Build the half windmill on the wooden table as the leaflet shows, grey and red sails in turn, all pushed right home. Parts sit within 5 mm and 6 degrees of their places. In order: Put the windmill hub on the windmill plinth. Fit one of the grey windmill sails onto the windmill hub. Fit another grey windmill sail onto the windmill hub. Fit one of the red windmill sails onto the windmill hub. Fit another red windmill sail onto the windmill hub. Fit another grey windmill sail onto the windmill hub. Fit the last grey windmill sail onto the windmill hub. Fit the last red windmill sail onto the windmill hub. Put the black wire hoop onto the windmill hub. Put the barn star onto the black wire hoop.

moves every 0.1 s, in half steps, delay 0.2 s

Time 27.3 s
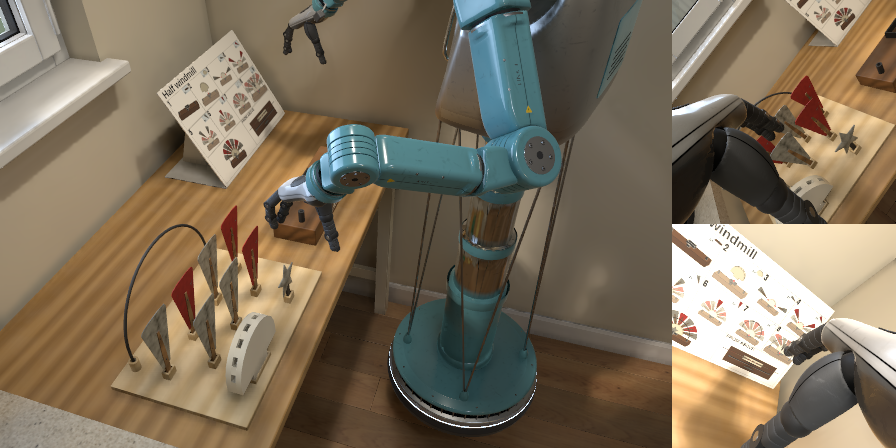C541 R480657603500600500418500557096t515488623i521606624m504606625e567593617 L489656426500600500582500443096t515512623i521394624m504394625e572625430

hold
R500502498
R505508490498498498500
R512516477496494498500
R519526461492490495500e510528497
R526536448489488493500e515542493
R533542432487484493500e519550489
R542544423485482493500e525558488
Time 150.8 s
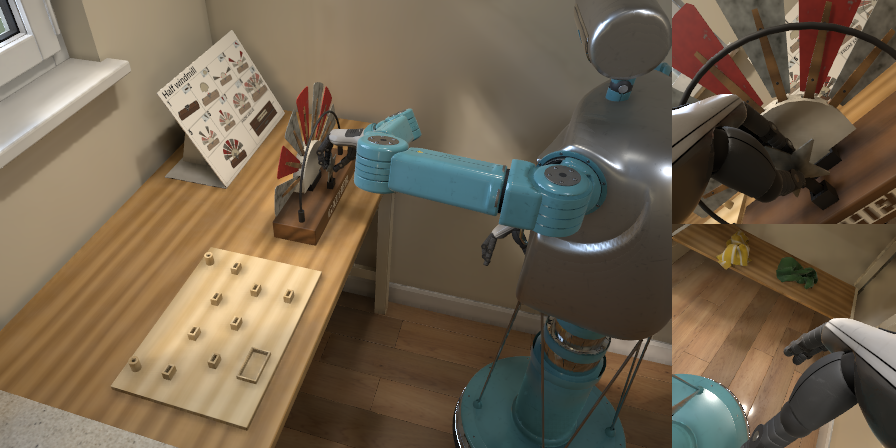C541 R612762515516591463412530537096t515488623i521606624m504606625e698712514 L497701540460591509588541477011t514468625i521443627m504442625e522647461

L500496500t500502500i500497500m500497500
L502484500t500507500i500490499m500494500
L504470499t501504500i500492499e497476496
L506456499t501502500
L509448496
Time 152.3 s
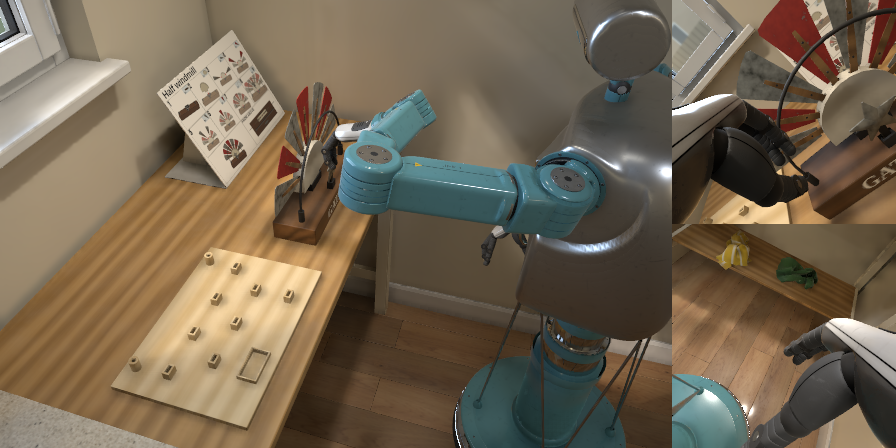C541 R612762515516591463412530537096t515488623i521606624m504606625e698712514 L503681505478597504593523472024t515473625i521433626m504434625e515633426

L476498413495502485500
L481498428496502489500
L487498450497502492500
L492498469497500494500
L496498487
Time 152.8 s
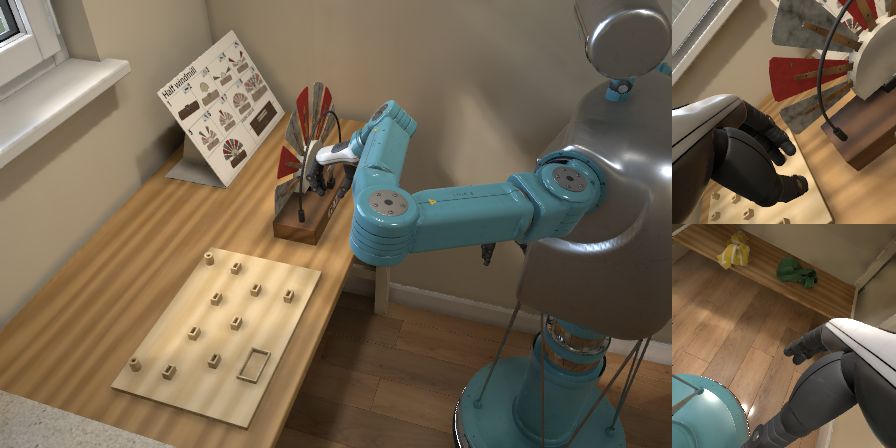C541 R612762515516591463412530537096t515488623i521606624m504606625e698712514 L498680484490599501595510470024t515473625i521433626m504434625e520636402

hold
hold
hold
hold
hold
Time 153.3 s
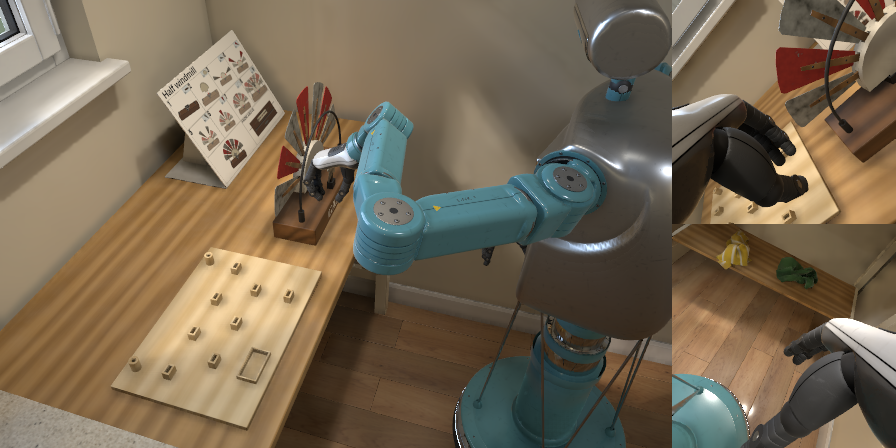C541 R612762515516591463412530537096t515488623i521606624m504606625e698712514 L497680482491600501595508470024t515473625i521433626m504434625e521636401

hold
hold
hold
hold
hold
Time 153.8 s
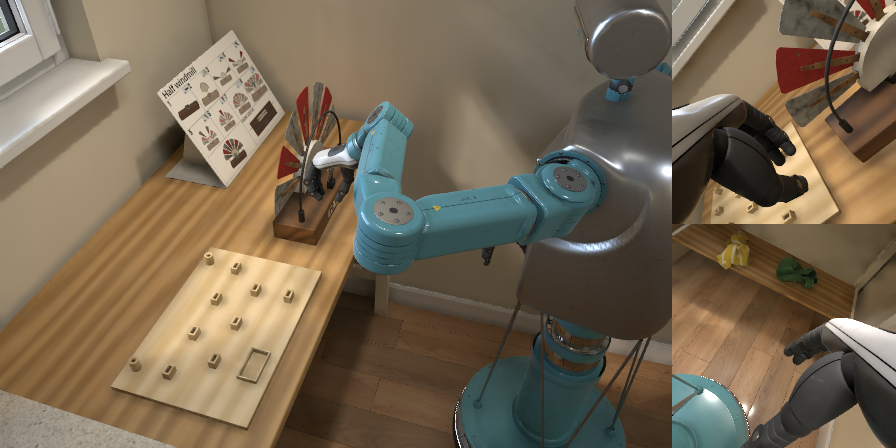C541 R612762515516591463412530537096t515488623i521606624m504606625e698712514 L497680482491600500595508470024t515473625i521433626m504434625e521636401

done
